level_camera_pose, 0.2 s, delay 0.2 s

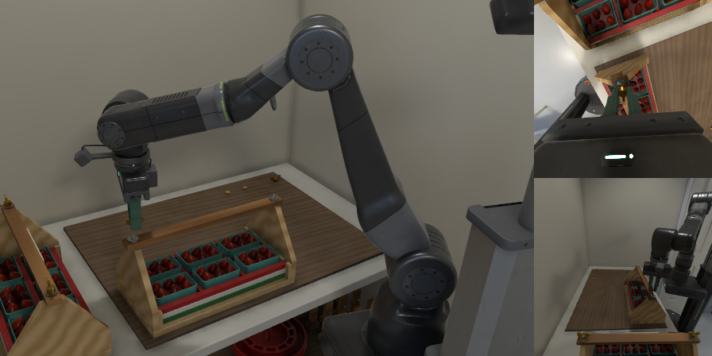R -230 601 976, 0 100 0, -34 0 94, 14. Base. Camera 834, 2 45 89, 100 -5 0
R443650494500600500466500594014 B500500500

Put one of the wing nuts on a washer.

R441652492500600500466500594008
